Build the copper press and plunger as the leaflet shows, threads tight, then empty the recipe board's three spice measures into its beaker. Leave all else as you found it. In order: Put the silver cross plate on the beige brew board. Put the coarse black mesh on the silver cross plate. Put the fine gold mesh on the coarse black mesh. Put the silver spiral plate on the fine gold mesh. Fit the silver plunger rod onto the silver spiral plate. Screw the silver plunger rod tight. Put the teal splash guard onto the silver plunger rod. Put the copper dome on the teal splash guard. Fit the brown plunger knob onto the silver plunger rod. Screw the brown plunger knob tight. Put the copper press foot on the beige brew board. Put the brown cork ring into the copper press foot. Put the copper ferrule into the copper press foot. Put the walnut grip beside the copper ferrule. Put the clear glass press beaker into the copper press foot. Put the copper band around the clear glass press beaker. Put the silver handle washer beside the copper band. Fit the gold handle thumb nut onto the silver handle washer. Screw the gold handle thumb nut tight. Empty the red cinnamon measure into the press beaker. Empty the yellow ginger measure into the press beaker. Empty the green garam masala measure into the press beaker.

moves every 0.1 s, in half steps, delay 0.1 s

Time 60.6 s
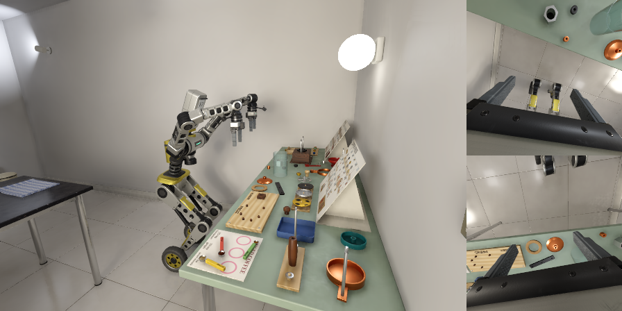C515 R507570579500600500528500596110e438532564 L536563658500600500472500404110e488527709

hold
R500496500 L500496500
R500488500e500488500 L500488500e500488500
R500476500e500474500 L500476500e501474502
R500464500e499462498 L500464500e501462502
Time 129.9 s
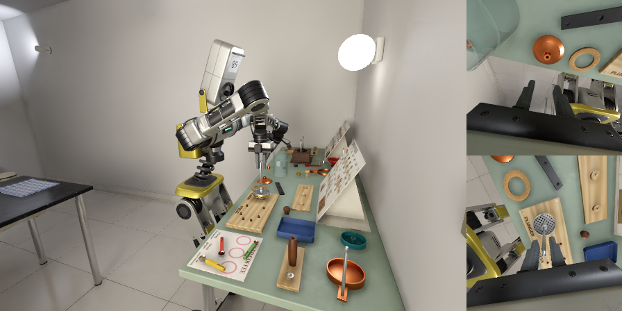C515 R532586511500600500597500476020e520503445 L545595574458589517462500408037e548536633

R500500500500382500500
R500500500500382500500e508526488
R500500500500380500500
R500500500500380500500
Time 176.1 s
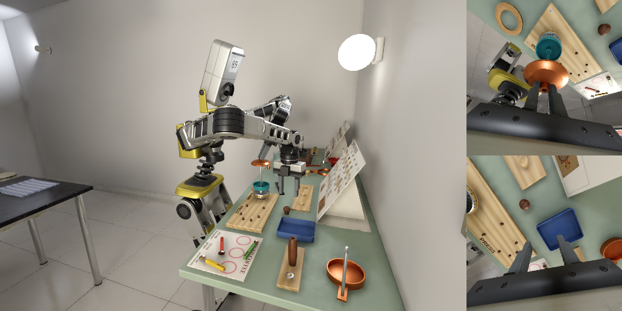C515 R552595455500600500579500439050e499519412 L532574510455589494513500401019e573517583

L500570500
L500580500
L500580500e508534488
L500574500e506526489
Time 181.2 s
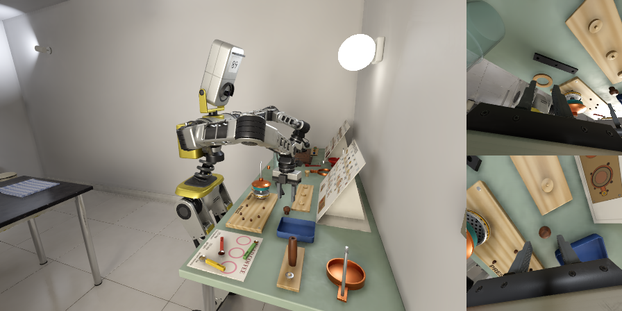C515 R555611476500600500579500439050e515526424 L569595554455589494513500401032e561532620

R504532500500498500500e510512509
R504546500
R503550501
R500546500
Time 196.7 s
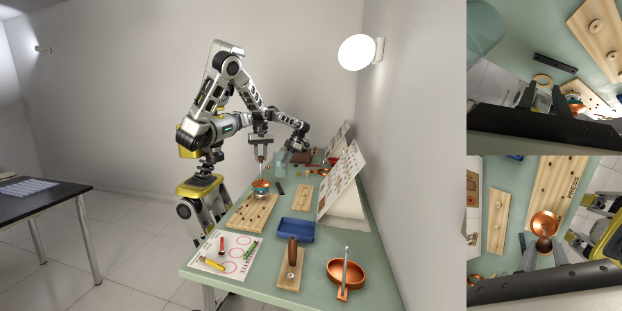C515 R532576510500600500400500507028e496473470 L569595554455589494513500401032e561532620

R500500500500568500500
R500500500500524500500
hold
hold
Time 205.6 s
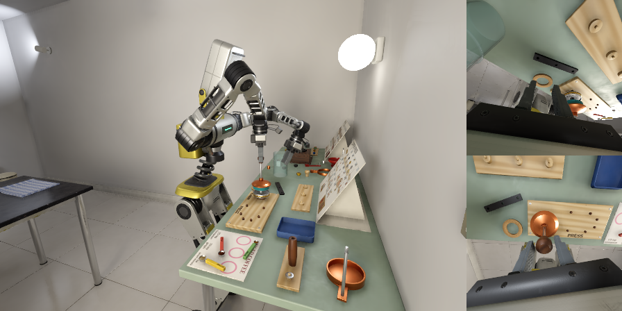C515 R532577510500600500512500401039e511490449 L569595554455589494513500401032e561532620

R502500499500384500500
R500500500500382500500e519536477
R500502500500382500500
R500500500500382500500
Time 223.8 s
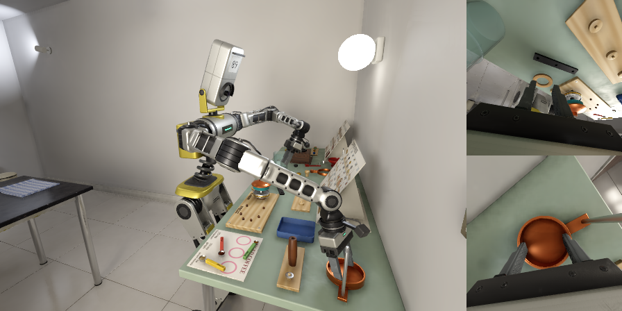C515 R576623386521596480429501430071e500539409 L569595554455589494513500401032e561532620

R496418517
R486428546e472440489
R475446579e473442491
R468462599e476458492
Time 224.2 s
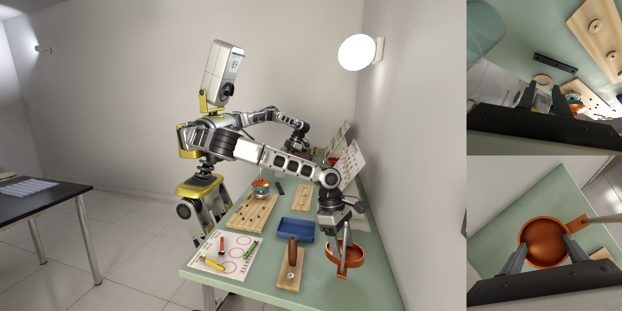C515 R573607396521596480429501430071e494528407 L569595554455589494513500401032e561532620

R464470605e475480491
R465472606e483486494
R467472608
R465474608
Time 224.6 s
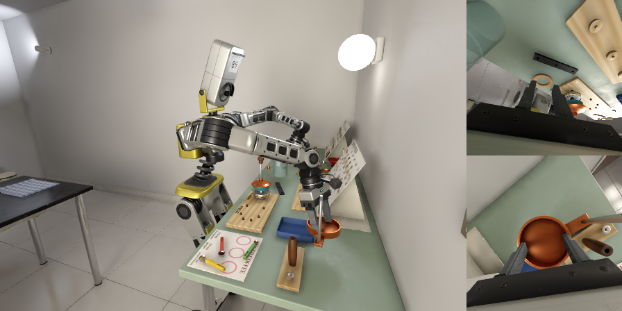C515 R567601415521596480429501430071e490523406 L569595554455589494513500401032e561532620

R465474608
R465474608
R467474608
R470478593e529474525
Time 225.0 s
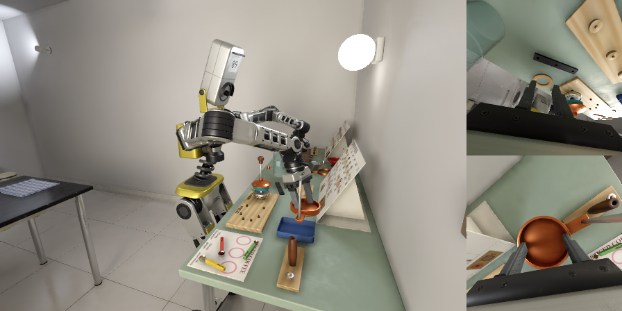C515 R559596438521596480429501430071e494519409 L569595554455589494513500401032e561532620

R476480576
R483488554
R488492535
hold
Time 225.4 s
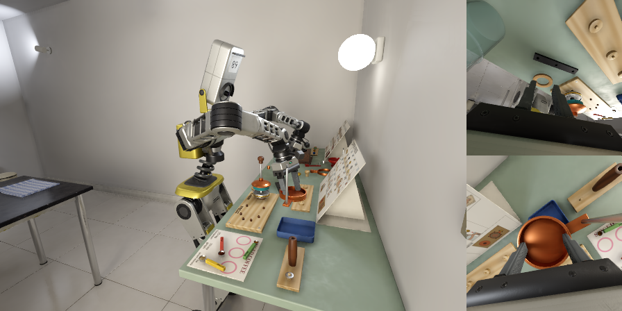C515 R554592452521596480429501430071e498515413 L569595554455589494513500401032e561532620

R500498504
R501498502
R501498502498498501500
R500498500
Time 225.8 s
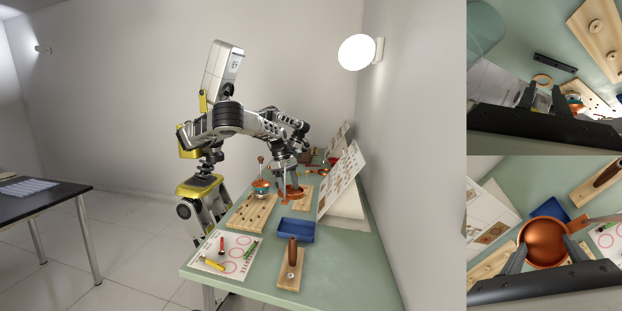C515 R554592454521596480429501430071e499515413 L569595554455589494513500401032e561532620

hold
B499500496
B495500484
B490500466
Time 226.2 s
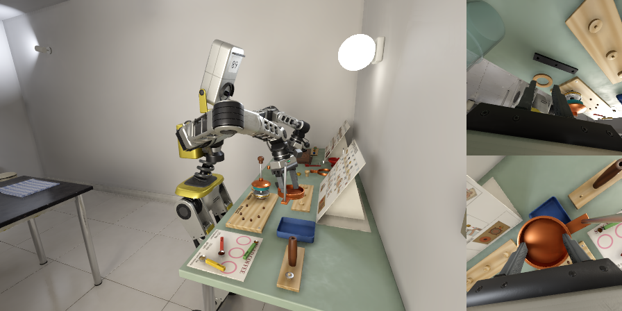C515 R553592453520596479429500430071e496515413 L569595554455589495512500401032e562532619

R496498500 B486501450
R495498498500502500500 L499500496 B484501441
L499500498 B484501440
R500498500500500500500 B485501447
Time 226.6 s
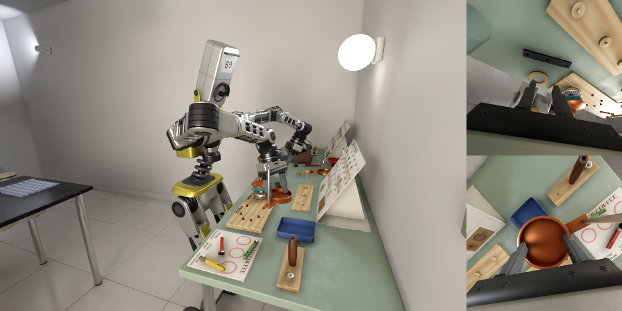C515 R535592444517596476418500442071e471515413 L567595541455589502497500400032e570532605

B489500460
B494500479
R503500501
R504500500 L503502501
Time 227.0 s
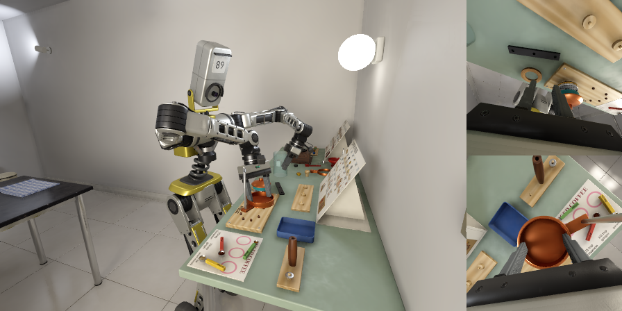C515 R522592440515596475413501450071e459515414 L564595533455589506487500401032e573532599

hold
hold
R500500500
hold
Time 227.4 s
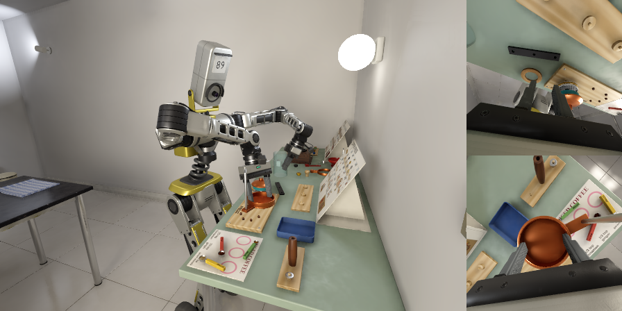C515 R523592440515596475413500450071e460515414 L564595533455589506487500401032e573532599

hold
hold
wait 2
R494510528500492500500
R486522557500482500500
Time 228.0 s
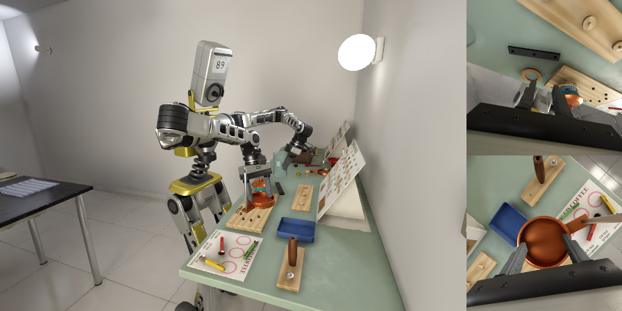C515 R523593442515596475414500448071e460515415 L564595533455589506487500401032e573532599

R479532583500474500500
R477536595499472498500
R476540602500470500500e562510525
R477540599500470500500
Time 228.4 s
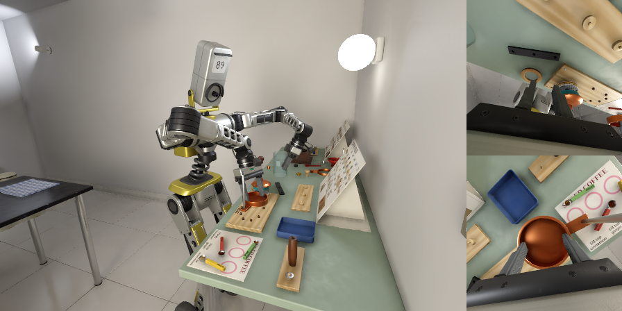C515 R518601461520596479427501432071e471518418 L564595533455589506487500401032e573533599

R480544585500474500500
R483546567500480500500
R491540536500488500500
R496532512
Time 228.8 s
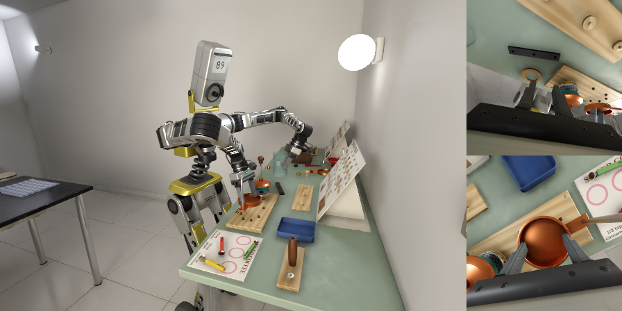C515 R515610475524595482438501422071e482525424 L564595533455589506487500401032e573533599

R500522500
R500514500
hold
hold
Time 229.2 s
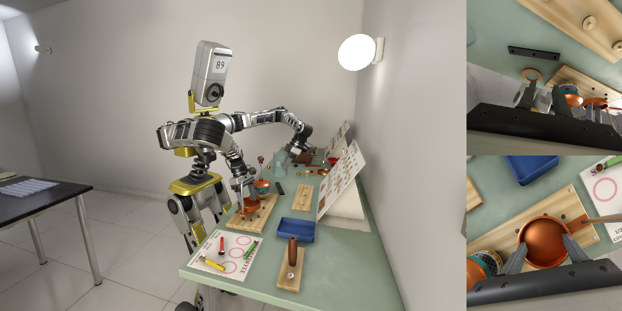C515 R515614475524596482438501422071e483528424 L564595533455589506487500401032e573533599

hold
hold
R500500500
hold
hold
R500498500
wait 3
R514512507
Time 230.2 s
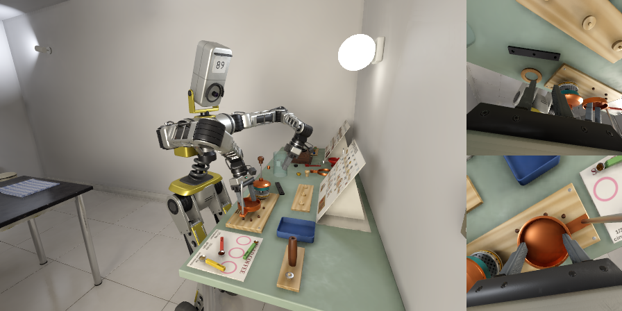C515 R515614475524596482438501422071e483528424 L564595533455589506487500401032e573533599

R525524514e524516516
R519518510e518510512
Re506500504
R500498500500500500500
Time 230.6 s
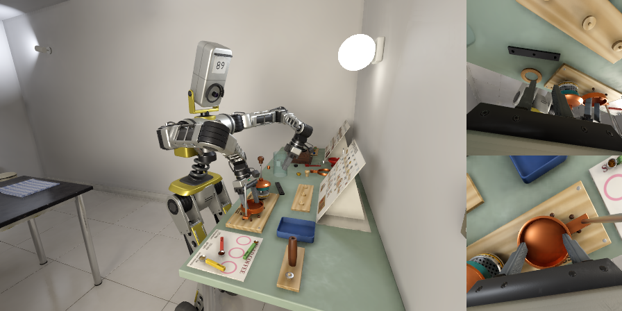C515 R518618477523596482438501422071e487530427 L564595533455589506487500401032e573532599

hold
hold
R500506500
R500512500
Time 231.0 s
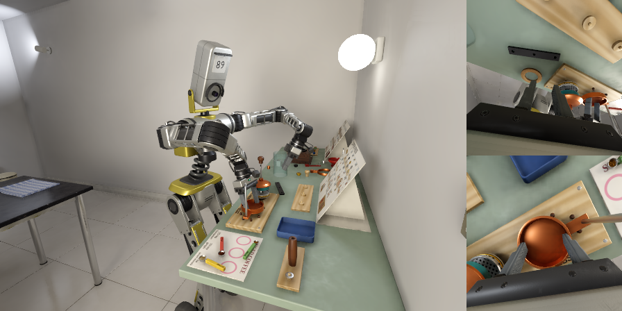C515 R518618477523596482438501422071e487530427 L564595533455589506487500401032e573532599

R500520500
R500522500
R498514501
hold
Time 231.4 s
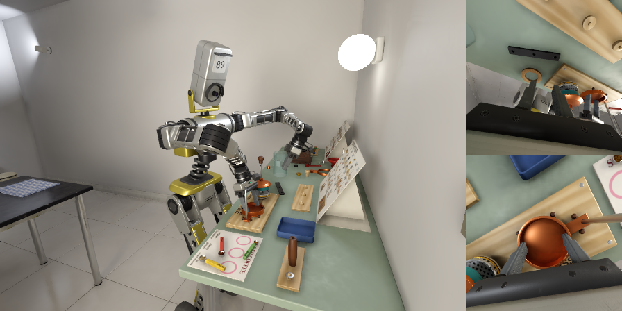C515 R518622477524596482438501422071e487533427 L564595533455589506487500401032e573532599

hold
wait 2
R500504500500500500490
R500504500500500500490
R500504500500500500490
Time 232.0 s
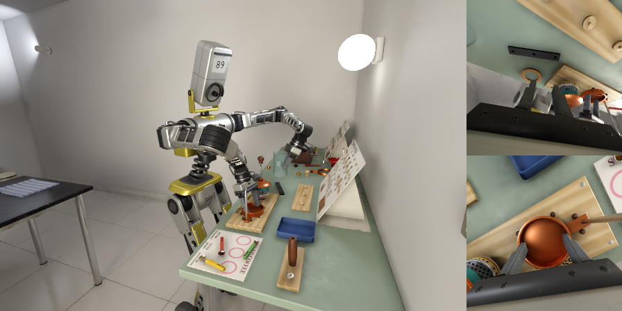C515 R518622477523596482438501422061e487533427 L564595533455589506487500401032e573532599

R500500500500500500497
hold
hold
R500492500
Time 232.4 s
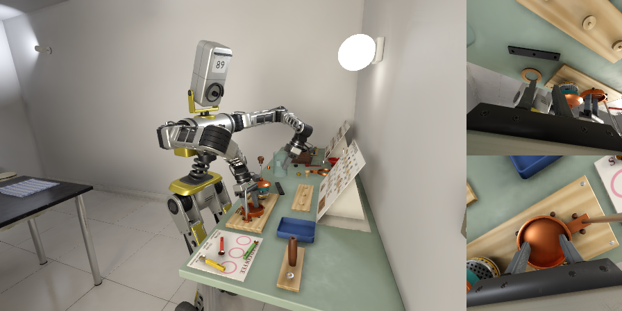C515 R518622477523596482438501422058e487533427 L564595533455589506487500401032e573532599

R500476500
R500458500e493466498
R500444500e487456494
R500452500e488464496
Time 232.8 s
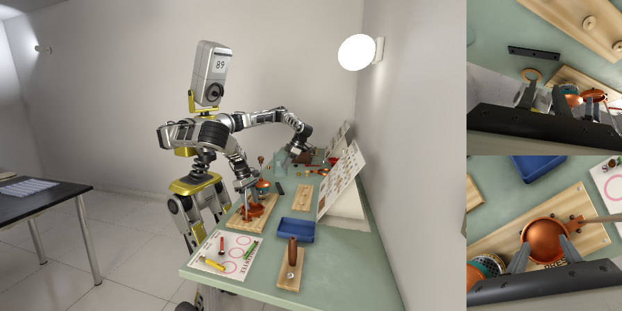C515 R518614477524596482438501422058e486527426 L564595533455589506487500401032e573532599

R498476501
R500494500
hold
hold
R503476501495478493496 L477510511500506500497
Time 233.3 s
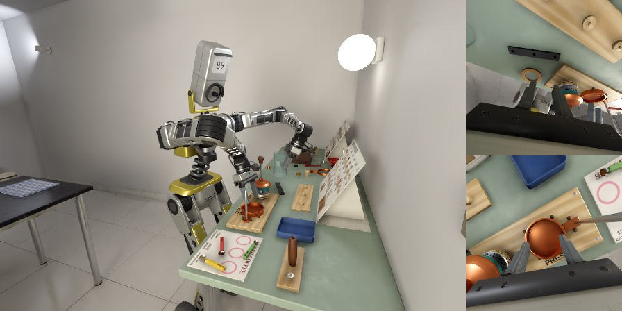C515 R518611477523596482438501422058e485525426 L564595533455589506487500401032e573533599

R509448496490454485490 L453520523500512500494
R532428479489438477500e444442477 L432530533501516502500
R551424456490436474500e414442463 L422534537501520502496
R536442423492450480500e385464449 L418536537501522502500
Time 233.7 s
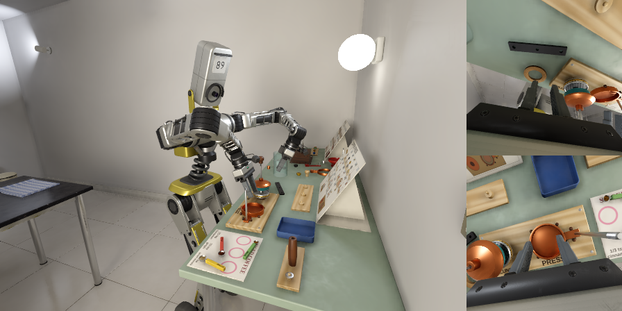C515 R523599474541590487468501405048e473514421 L553600539455589510478500402022e571535603

R510468399496472489500e371486446 L418538539501520502500
R508488385500488494500e387512459 L429538532501518502500
R522498382499496498497e409528465 L444538526501514502500
R530504379500498500497e435540476 L470536516
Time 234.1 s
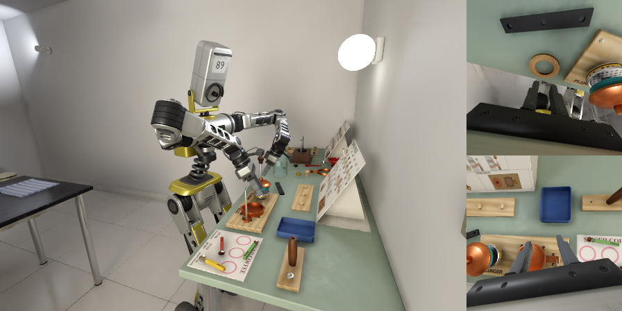C515 R527593453550586494487500401047e450515412 L537608546456588517464500407022e570538604

R532504380e452540482 L490530506500502500497
R532502380e470524490 L498522501500502500497
R532502380 L500514500
R532502380
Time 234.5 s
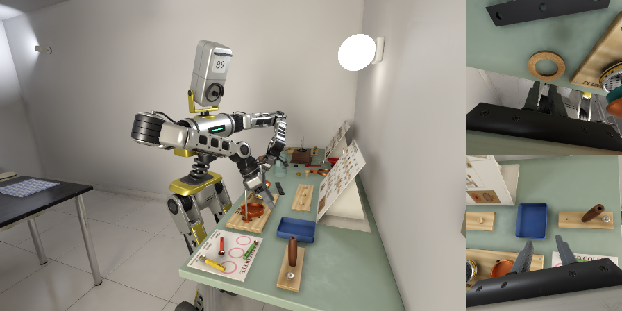C515 R535594424550587494487501401045e443521409 L534614547457588518461500408019e571539603

R531502382 L500502500
R528500397
R523502416
R516500442
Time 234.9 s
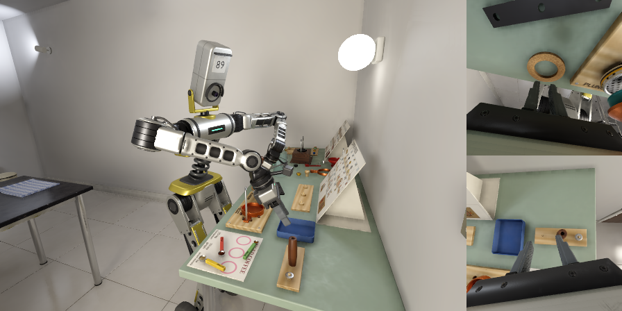C515 R541594403550587495487501401045e445526408 L534614547457588518462500408019e571540603

R509500464
R505500481
hold
hold
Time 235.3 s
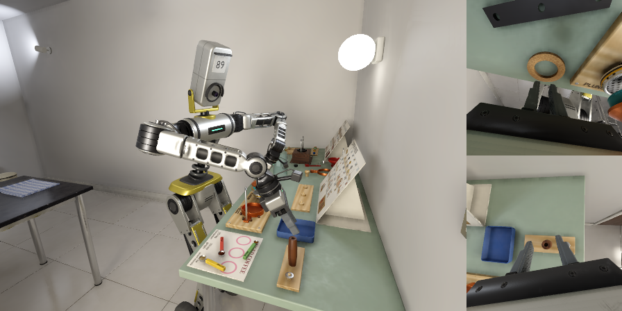C515 R543594396550587494488501401045e447527408 L534614547457588518462500408019e571540603

hold
L501518502498500501500
L501538502496502501500
L501546502
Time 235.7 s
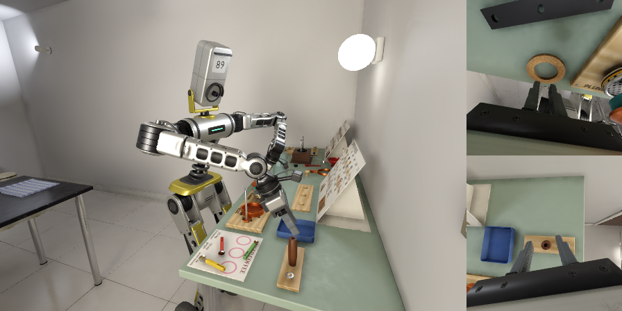C515 R543594396550586494487500401045e447527408 L534618547456588517461499408019e571541603

L500544500
L500536500
L500528500
L500516500
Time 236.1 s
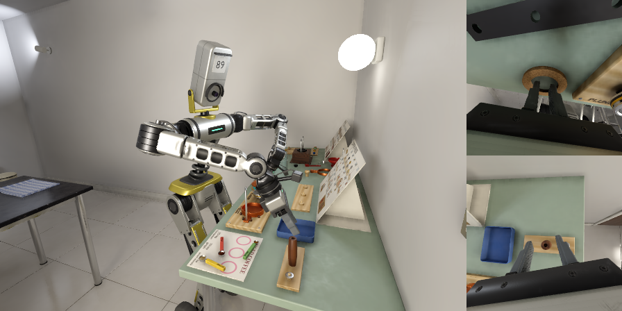C515 R543594396550586494487500401045e447527408 L534626548456588517461499408019e572544600

L500506500499502498529
L500500500499500498500
L501500502502498499500
L501500502502496499500
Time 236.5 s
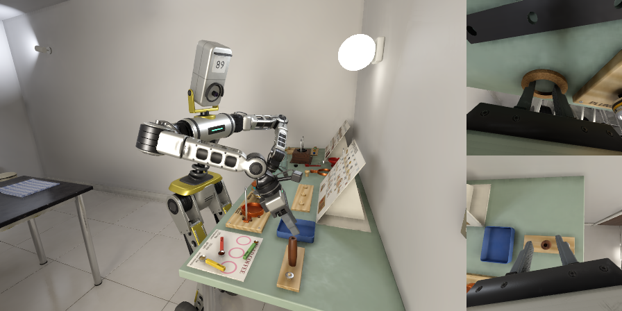C515 R543594396550586494487500401045e447527408 L534627548457588518461499408034e572544600

hold
L500502500500498500500
hold
hold
